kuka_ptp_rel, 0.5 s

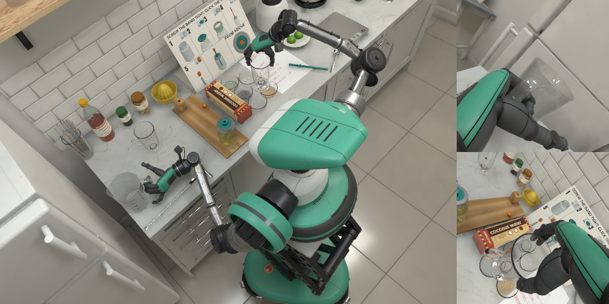R joints 71 86 -36 114 99 -81 5, 429 -334 1176, 1 0 -100, 91 42 1, 73, tips 15 4 124, 23 93 126, 6 92 125, -10 43 56, -22 42 50. L joints 26 10 -30 92 -71 -102 158, 554 291 1002, 83 55 -12, 54 -84 -6, 39, tips 36 19 120, 20 -32 89, 6 -39 96, -10 -37 94, -66 -97 91. Torso joints 282. Base. Camera -221 459 2229, 40 -33 -85, -77 -63 -12

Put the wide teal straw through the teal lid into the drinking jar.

R: GRIP(58.7)
L: GRIP(46.1)
L: SET_thumb({thumb_x -2.4, thumb_y -2.4, thumb_z 1.2})
L: SET_index({index_x 0.0, index_y 0.2, index_z 5.5})
L: SET_middle({middle_x 0.0, middle_y -0.9, middle_z 7.7})
L: SET_ring({ring_x -0.2, ring_y -1.1, ring_z 5.0})
L: SET_little({little_x 2.0, little_y -1.4, little_z 1.0})
